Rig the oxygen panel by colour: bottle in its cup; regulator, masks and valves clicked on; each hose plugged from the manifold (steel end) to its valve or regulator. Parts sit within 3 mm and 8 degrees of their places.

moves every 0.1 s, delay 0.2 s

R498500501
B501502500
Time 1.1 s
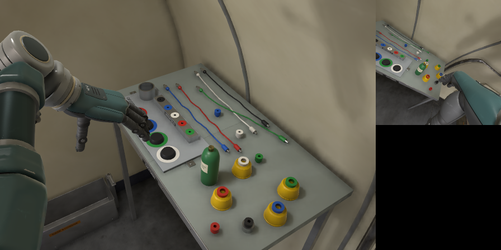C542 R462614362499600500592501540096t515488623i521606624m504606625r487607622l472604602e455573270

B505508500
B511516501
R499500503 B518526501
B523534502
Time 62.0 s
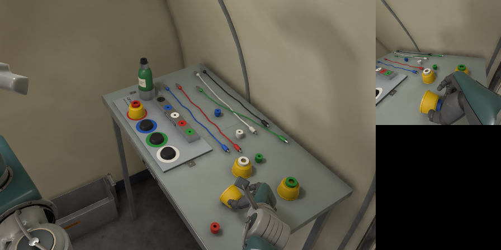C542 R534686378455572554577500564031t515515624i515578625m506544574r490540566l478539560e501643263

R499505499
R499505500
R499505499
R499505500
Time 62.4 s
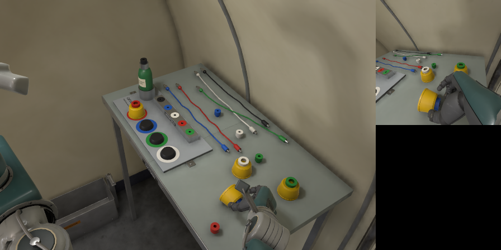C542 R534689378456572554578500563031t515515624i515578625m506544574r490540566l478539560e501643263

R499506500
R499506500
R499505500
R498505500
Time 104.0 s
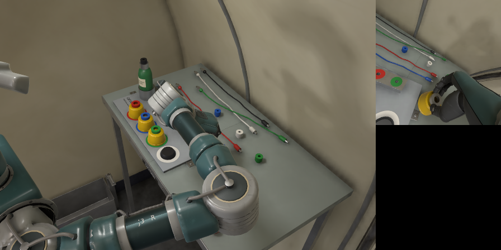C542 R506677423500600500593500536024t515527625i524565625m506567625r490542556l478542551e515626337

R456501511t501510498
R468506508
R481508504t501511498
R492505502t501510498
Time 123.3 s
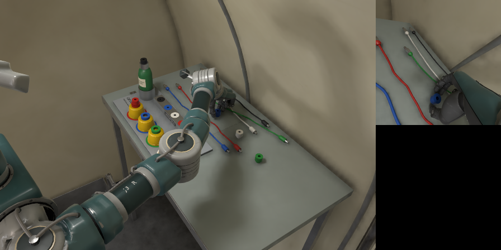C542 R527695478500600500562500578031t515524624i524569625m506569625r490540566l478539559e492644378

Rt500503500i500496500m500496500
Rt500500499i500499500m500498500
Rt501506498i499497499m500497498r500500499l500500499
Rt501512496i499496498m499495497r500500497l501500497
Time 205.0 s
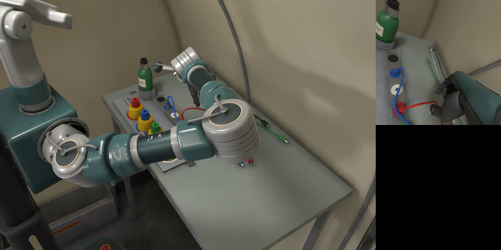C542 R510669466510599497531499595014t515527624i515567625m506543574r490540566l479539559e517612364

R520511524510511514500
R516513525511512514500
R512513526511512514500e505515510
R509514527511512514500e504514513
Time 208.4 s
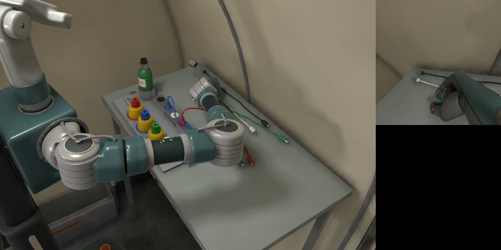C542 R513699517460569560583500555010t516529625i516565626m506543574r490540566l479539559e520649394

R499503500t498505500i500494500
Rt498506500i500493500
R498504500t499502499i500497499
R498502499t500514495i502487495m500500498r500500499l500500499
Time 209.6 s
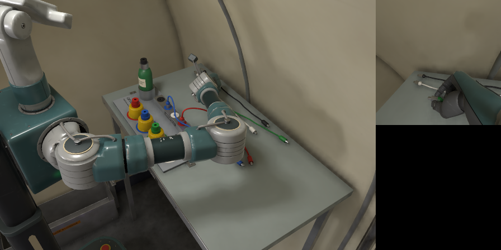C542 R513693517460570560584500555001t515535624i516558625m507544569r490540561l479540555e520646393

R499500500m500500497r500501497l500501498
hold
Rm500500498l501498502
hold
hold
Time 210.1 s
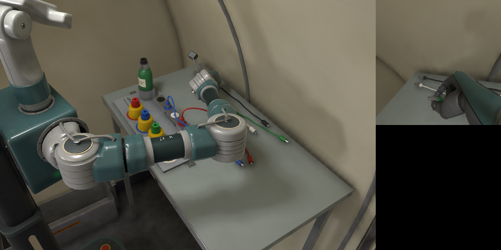C542 R513691517460570560584500555001t516535624i516559625m507544564r491541557l479539553e520645393

hold
Rl501500500
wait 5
R497490495497500497500
R496479489493500495500
R495466482489500491500
R494460478486500489500
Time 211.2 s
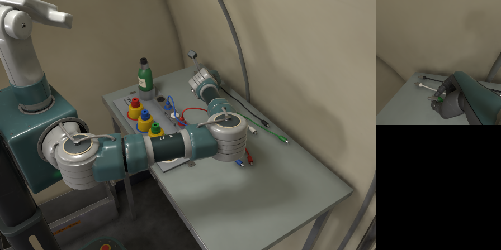C542 R513689516462572558584500555001t516535624i516559625m507544564r491541557l480538554e520644393

R494457474484500487500
R493458471483500487500e492451494
R493462466483500487500e491455491
R492467462483500487500
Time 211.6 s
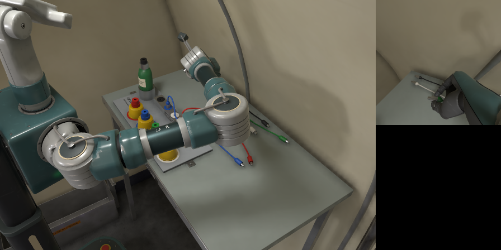C542 R512674506474586543584498555001t516535624i516559625m507544564r491541557l480538554e520628391

R492476457483500488500
R491483454482500488500
R491491452482500487500
R490496452483500487500
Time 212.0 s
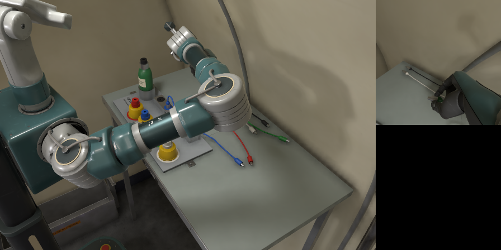C542 R509663490489597522583497555001t516535624i516559625m507544564r491541557l480538554e516612386

R490499452483500487500
R490500451483500487500
R491501451483500487500
R491503452483501488500e492484490
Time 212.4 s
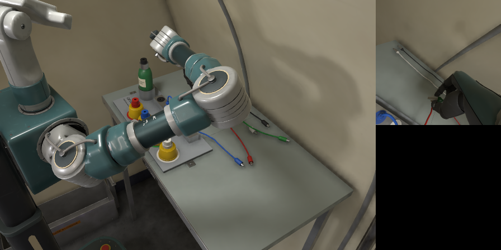C542 R506661470506600499583496556001t516535624i516559625m507544564r491541557l480538554e514604380

R491514457486501490500
R490527466489500492500
R492540481493500495500
R494545494
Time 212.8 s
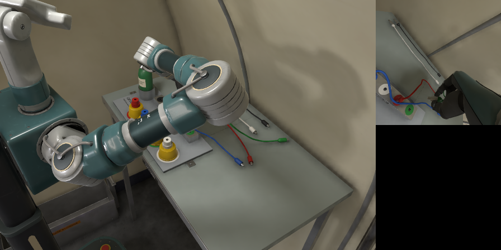C542 R503664450520596479582495557001t516535624i516559625m507544564r491541557l480538554e511598376

R496540502
R496530503
R497515501
hold
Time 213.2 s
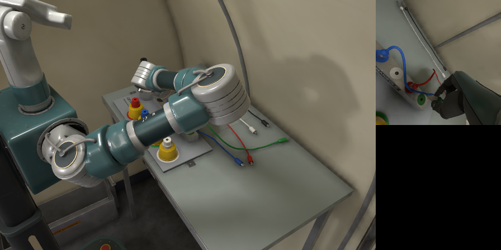C542 R502681448523594474582495557001t516535624i516559625m507544564r491541557l480538554e513603382

hold
hold
hold
hold
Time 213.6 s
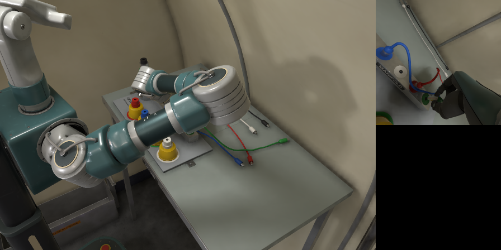C542 R501683448523594474582495557001t516535624i516559625m507544564r491541557l480538554e514605384

hold
R497503500500499501500
R496505500
R498506499500500501500
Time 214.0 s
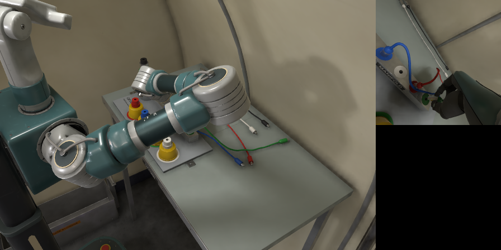C542 R501683448523594474582495557001t516535624i516559625m507544564r491541557l480538554e514605384

R500504499
R502503499
R501502499
R500501499
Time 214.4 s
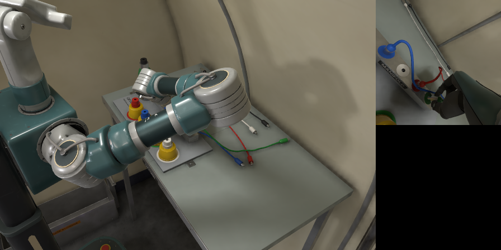C542 R501686447522594474582496557001t516535624i516559625m507544564r491541557l480538554e514607384

hold
R499500500
hold
hold
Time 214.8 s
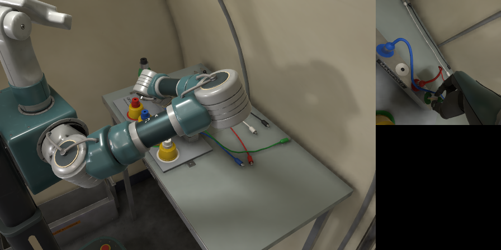C542 R502686447522594474582496557001t516535624i516559625m507544564r491541557l480538554e515607383

hold
hold
hold
hold
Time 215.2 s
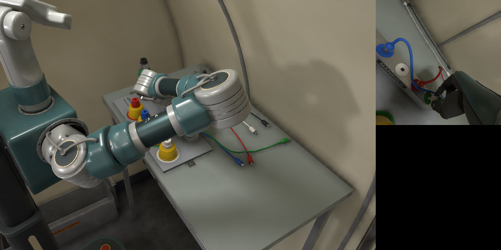C542 R502686447522594474582496557001t516535624i516559625m507544564r491541557l480538554e515607383

R499501500499500500500
R500501499
hold
hold
R499501500
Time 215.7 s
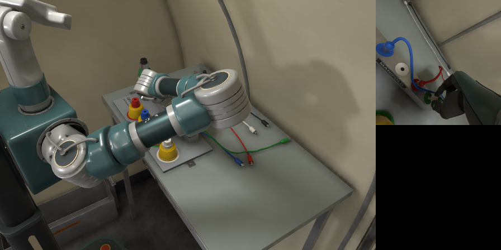C542 R502686447522594474582497557001t516535624i516559625m507544564r491541557l480538554e515607384

hold
hold
hold
hold
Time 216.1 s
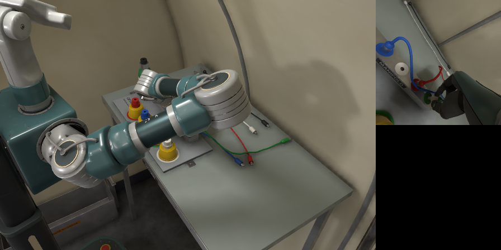C542 R502686447522594474582497557001t516535624i516559625m507544564r491541557l480538554e515607383

hold
R497501502495500496500e496494514
R496501503490500492500
R495500505487500490500
R495501505487500490500
R495502504487500489500
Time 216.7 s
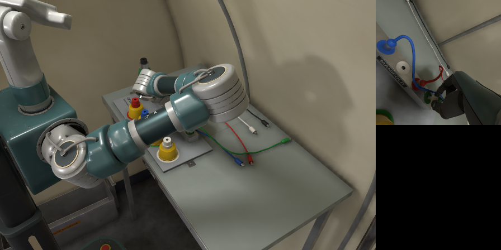C542 R502686447526591468582497557001t516535624i516559625m507544564r491541557l480538554e513605389

R495502504487500489500
R495502504487500489500
R496502504488500490500
R497502502492500493500
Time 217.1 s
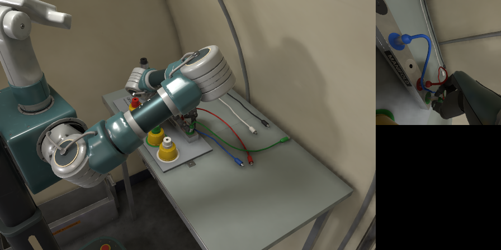C542 R501686448538579452581496558001t515535624i516559625m507544564r491541557l480538554e507604403

R498501501
hold
hold
hold
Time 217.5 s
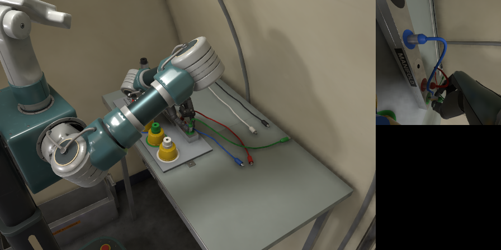C542 R500686449545569444581495558001t515535624i516559625m507544564r491541557l480538554e503604412

hold
R498501500
R498503500
R498505500
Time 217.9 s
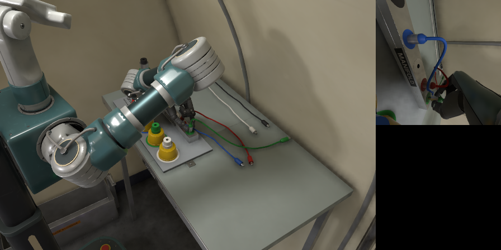C542 R500686449545569444581495558001t515535624i516559625m507544564r491541557l480538554e503604412

R499506500
R499506500
R498507499
R498507499
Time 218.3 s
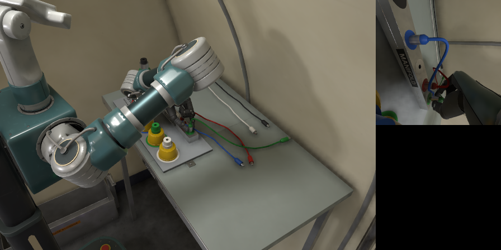C542 R500687449545569444581495558001t514536624i516559625m507544564r491541557l480538554e503605413

R498506498499499501500
R499503498
R500500498
R500498498
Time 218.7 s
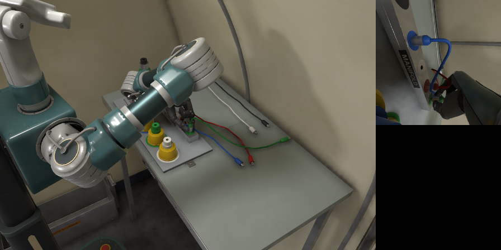C542 R500688450545569444581494558000t513537623i516560626m507544564r491541557l480538554e503606413

R500497499
R499497499
hold
hold
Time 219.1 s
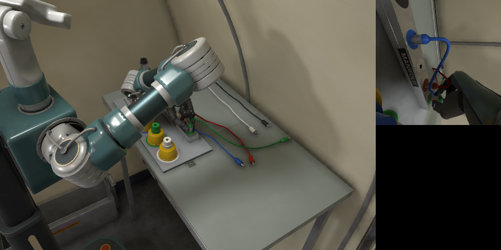C542 R500687449545569444581496559000t515536624i516559626m507544564r491541557l480538554e503605412

hold
hold
R499500500t499492501i498506500m499500510r499499509l500500504
Rt499491501i498507500
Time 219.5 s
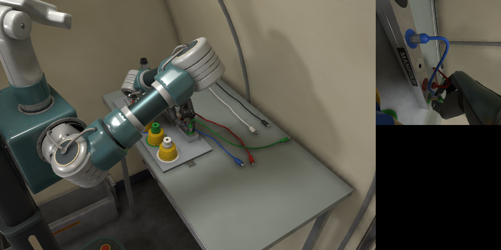C542 R500687449545569444581496559001t516536624i516559626m507544564r491541557l480538554e503605412

Rt499490501i498508500m500500509
R498499500501501500500t500495500i499504500m500500502r500500502
R499497500505504504500t501500500i500500499m500500501r500501501l500501501
R500494500510508508500t500502500i500498500
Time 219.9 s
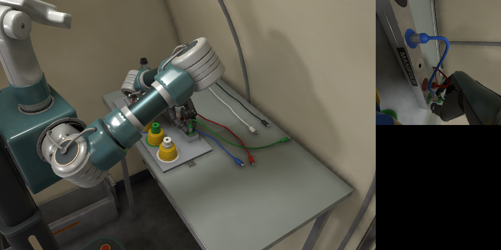C542 R500687449545569444581496559011t515528625i515565626m506543573r490540565l479538558e503605412

R502493499512510509500t500502500
R501493498513509509500l500501501
R501493499513509509500
R501492499514510509500
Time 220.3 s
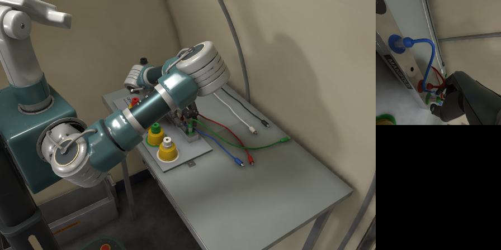C542 R500686449534579448586496551011t515528625i515565625m506543574r490540566l479539559e506605406

R501493498514510508500
R500493497515510507500
R500494497515509507500
R500495498514509506500
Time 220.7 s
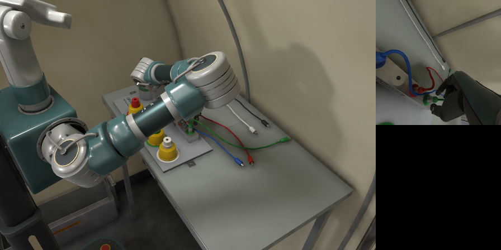C542 R501683449518591461592498538011t515528624i515565626m506543574r490541566l479539560e511605395

R500497498514509506500
R499499498514509505500
R499499498510506503500
hold
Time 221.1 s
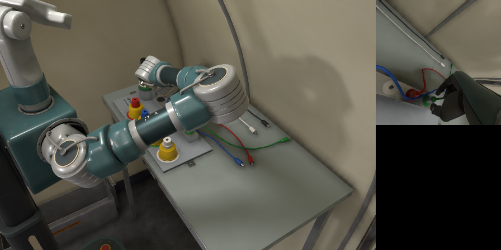C542 R501682449506598479597500526011t515528624i515565626m506543574r490541566l479539560e514607386

hold
R498500501
hold
R500500500t500505500i501494500
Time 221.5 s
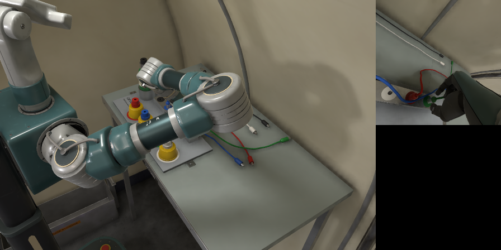C542 R501682449502599488598500520011t515528624i515565626m506543574r490541566l479539560e516608382

R501500499
Rt500505500i501494500e500498497
R500500500t500505500i501494500
R499500500t500505500i500495500
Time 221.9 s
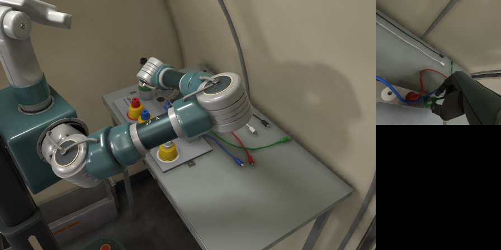C542 R501682449502599488598500521006t515532625i516561626m506543574r490541566l479539560e516608382

R499501500t500505500i500494500
R498501500t500505500
R498502501t500504499i501494498r500500499
R497504501t501510497i502489496m500500498r500500498l500500498
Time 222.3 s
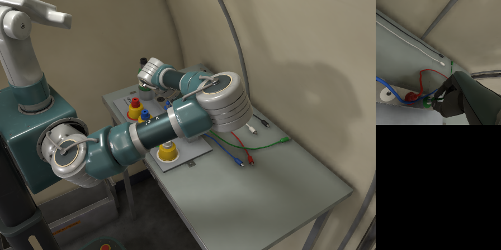C542 R501682448502599488598500521000t515536625i516556626m506543574r490541566l479539560e515608382

R497507501t501510497i502488496m500500497r500500497
R497507501m500500497r500500497l501500497
R498507500m500500497r500500497
Rl501501498
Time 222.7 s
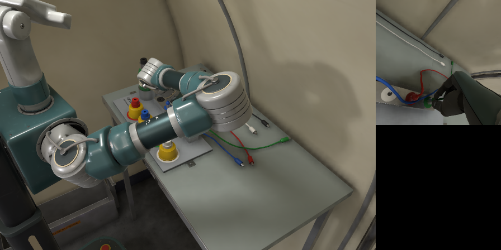C542 R501682449503599488598500521000t514537625i516555626m506543573r490541565l478539558e515608382

hold
hold
R497509499
R497512498
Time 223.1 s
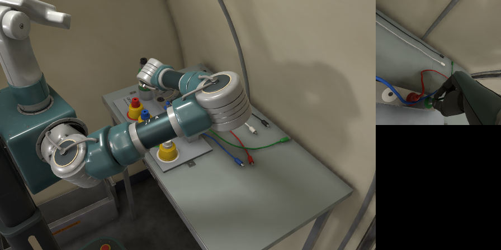C542 R501683449503599488598499521000t514538625i516554626m506543570r490541562l479540556e515608383

R497515498
R498517498
R498516498
R498518498
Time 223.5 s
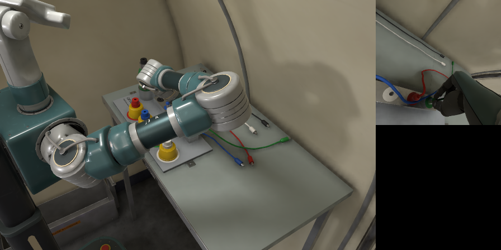C542 R501684449503599488598499521000t513537625i516554626m506543570r490541562l479540556e516609383

R498519497
R499518497
R499512497
R499506497
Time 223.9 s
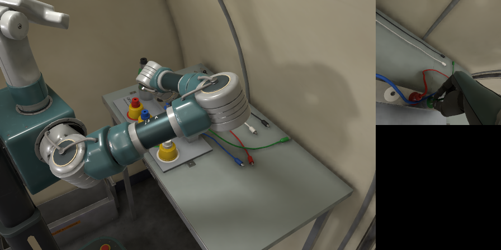C542 R501684450504599489598498521000t512537625i516554626m506543570r490541562l479540556e516609384

R499501497
R499497497
R498497498
hold
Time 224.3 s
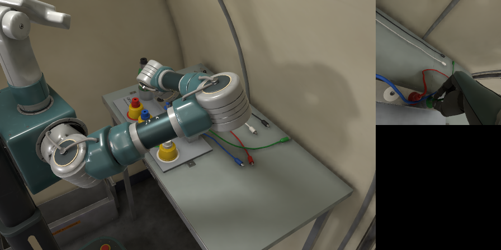C542 R501684449503599488598500521000t513537625i516554626m506543570r490541562l479540556e516609383

hold
R498499499t502509497i501492497
R498500499t501501498i500501499m500500502r500500501l500500501
R498499499t501493499i499510499m500500504r500500502l500499503
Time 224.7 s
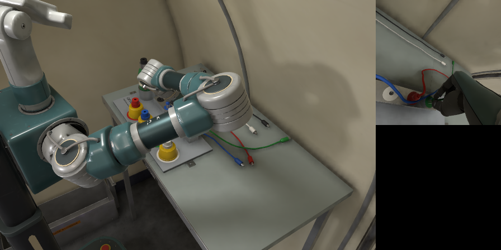C542 R501684449502599488598500521000t514537625i516553626m506543570r490541562l479540556e516609383

R498497499t501490500i499513500m500500502r500500504
R499487501t501490500i499513499m500500502r500500502l500499503
R499475503t500494500i499507500m500500501r500500502
R501462508501500500500t500498500e493482491
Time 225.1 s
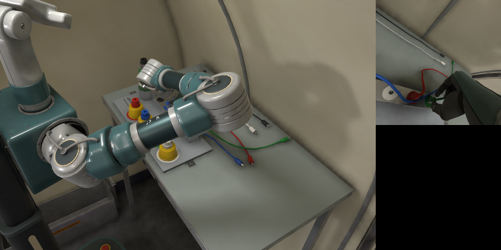C542 R501683449502599488598500521008t515530624i516563625m506543573r490540565l479539558e516609383

R505457514502499501500m500500501
R513469528507498503500i500499500
R521487541512497505500
R523500550516496506500
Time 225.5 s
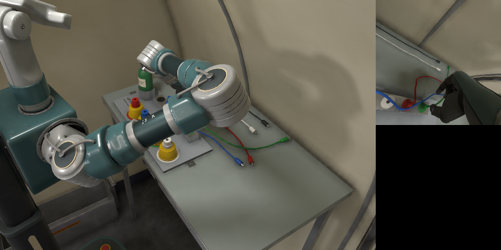C542 R502668453501599490598501522014t515526624i515568625m506543574r490540566l478539560e513603380

R519502554517496505500
R512501556517496505500e504515517
R507500557517496505500e502514520
R503501557517496506500e502516522
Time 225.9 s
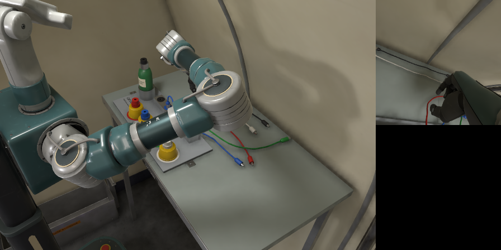C542 R511667474494599511596503527014t515527624i515567625m506543574r490540566l478539560e515608382

R501503557517496506500
R499506557517496506500
R497510557517495505500
R495517555517495506500
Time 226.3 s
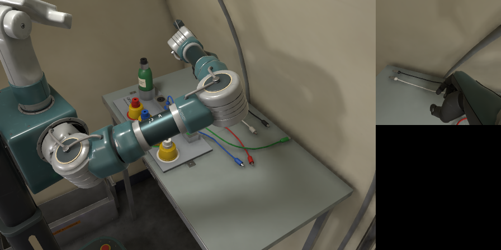C542 R514667497485594532594504533014t515527624i515567625m506543574r490540566l478539560e516613391

R492523553517496506500
R490531549517496506500
R488535546517496506500
R490537541516497505500
